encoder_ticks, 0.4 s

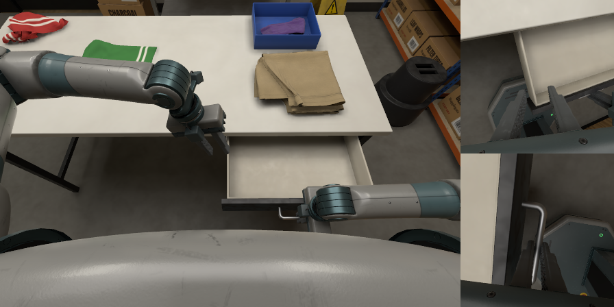R joints 34 54 -96 138 -154 83 0, 257 -238 712, 6 0 -100, -100 -1 -6, 12. L joints 73 34 -92 132 71 -73 95, 411 35 911, -2 -31 -95, -6 -95 31, 39. Torso joints 756. Base. Head 0 63. Camera 119 -1 1460, 45 0 -89, 0 -100 0
2438,2665,955,3622,297,2995,2048,12,2882,2436,1004,3550,2852,1215,3124,39,756,0,0,2048,2049,2763

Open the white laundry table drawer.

2421,2669,950,3637,290,2997,2062,9,2882,2436,1004,3551,2852,1214,3124,39,756,0,0,2048,2048,2763
